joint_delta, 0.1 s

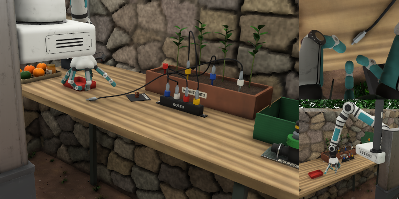R joints -45 50 110 -7 20 -164, 399 323 51, 2 -3 -100, -81 -58 0, 31, tips 0 -23 133, 112 -37 129, 13 19 132, -13 19 132, -113 -37 129. Torso joints 870. Base. Camera -331 -832 476, 65 69 -33, 73 -68 4

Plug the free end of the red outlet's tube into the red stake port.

R502501498510501489501t500500500i500500501m500500500r500500500l501500501 B500500500
